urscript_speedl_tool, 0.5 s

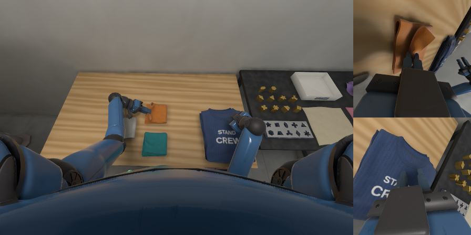R 310 681 342, 0 82 58, 71 -41 58, 30. L -189 802 453, 73 69 1, 69 -73 1, 8. Base. Head 0 63. Camera 1647, 0 89 46, 100 0 0

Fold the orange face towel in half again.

speedl(in_tool([0.000, 0.000, 0.000, 0.00, 0.00, 0.00]), a=5) # right
rq_move(173) # right
speedl(in_tool([0.000, -0.015, 0.009, -0.05, -0.02, -0.02]), a=5) # left
rq_move(241) # left
set_base([0.000, 0.000, 0.000])
set_head([0.00, 0.00])
